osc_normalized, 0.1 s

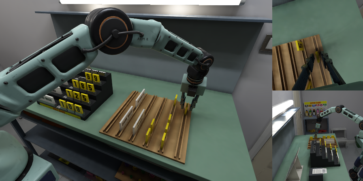R 605 -422 66, 27 0 -96, 0 -100 0, 30. Base. Camera -7 -391 505, 78 32 -53, 39 -92 1

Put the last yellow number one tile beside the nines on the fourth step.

[0.000, 0.000, 0.000, 0.000, 0.000, 0.000, 1.00, 0.000, 0.000, 0.000]
